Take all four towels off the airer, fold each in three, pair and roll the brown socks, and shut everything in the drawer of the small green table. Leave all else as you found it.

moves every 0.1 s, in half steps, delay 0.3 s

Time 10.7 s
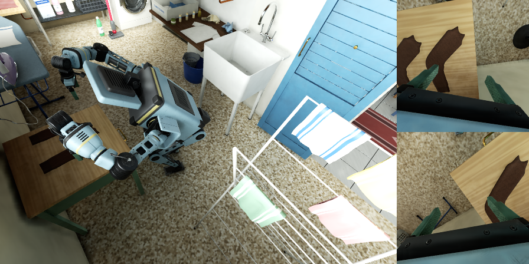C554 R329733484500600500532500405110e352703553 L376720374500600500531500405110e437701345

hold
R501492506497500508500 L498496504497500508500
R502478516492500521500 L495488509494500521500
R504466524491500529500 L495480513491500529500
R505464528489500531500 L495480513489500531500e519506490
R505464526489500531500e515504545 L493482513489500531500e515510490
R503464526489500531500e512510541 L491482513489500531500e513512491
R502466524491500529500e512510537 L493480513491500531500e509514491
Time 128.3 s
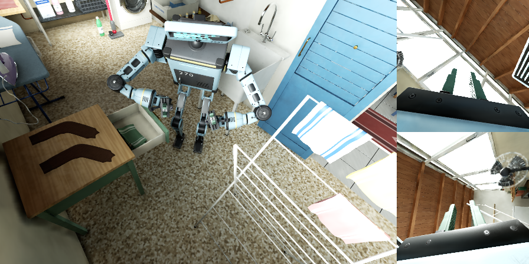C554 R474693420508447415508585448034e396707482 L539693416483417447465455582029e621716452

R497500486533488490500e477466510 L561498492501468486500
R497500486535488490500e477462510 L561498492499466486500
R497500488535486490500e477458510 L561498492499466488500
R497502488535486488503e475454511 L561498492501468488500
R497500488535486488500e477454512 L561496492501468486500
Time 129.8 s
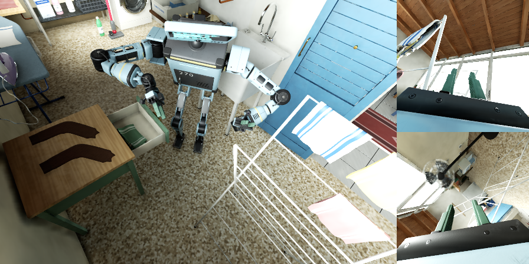C554 R472693411542531415535581547042e380675492 L589691409505419442403483515029e646698470

R498498496533486490500 L559498492499468488500
R498496496531488491500 L556498494499470488500
R497496494531490491503e509480491 L554498494501472488500
R500498496533488490500 L556496494501470488500
R500498498533486490500 L558496494499468488500
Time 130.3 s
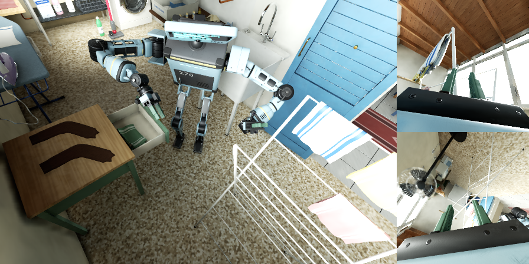C554 R471692410556551434533559573045e380661494 L606690407512418445401496485029e650693475

R500496498535486490500 L560498494499468488500
R500494498535486490500 L560496494501468488500
R500494498535486490500 L562496494501466488500
R498494498535486488503 L560498494501466486500
R500496498525488491500 L544498495501476490500
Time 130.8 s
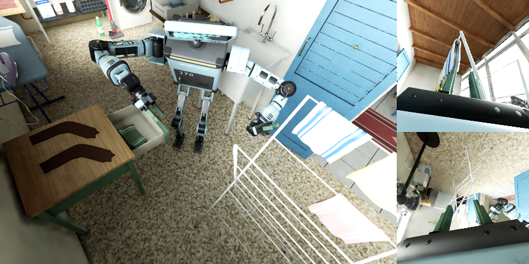C554 R471691408567562459528531591048e383659490 L621689405518416449410507457029e652689478

L520498498500490496500
hold
R498500500
hold
hold
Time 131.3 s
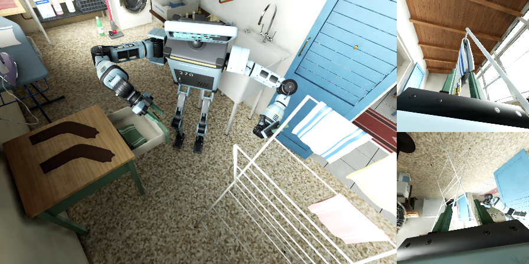C554 R471690408574564479520509598051e387663483 L632689404521414453421514440029e653686479

R500500500
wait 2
L501474488
L500448478
L499436474
L499438474
L501438474
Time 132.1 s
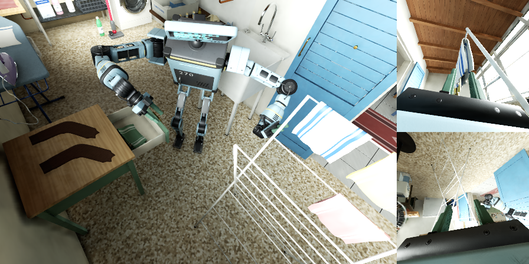C554 R471690408574564479520509597051e387663483 L632687403521414453421514440029e654686479

L501442474
L506464477
L512486481
L516498482
L516500482
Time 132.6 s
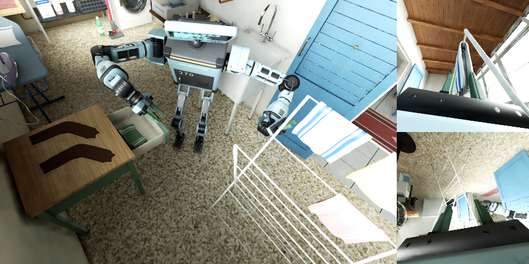C554 R471690408574564479520509597051e387663483 L632670396521414453421514440029e655681481

L514500482
L514500482
L514498480
L516498480
L516498482
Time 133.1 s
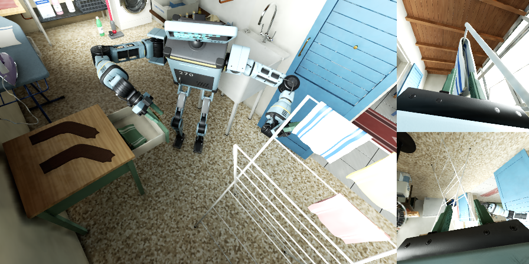C554 R471690408574564479520509597051e387663483 L636668391521414453421514440029e654681479

L518498484
L518498484
L516500484e497498490
L511500489
hold
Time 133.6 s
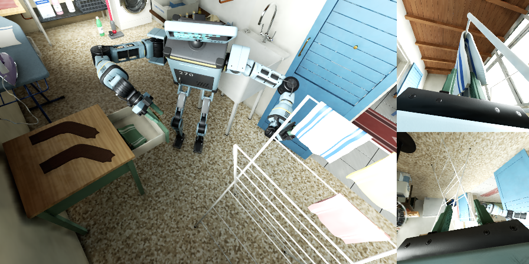C554 R471690408574564479520509597051e387663483 L640667386521414453421514440029e653683478

hold
hold
hold
hold
hold
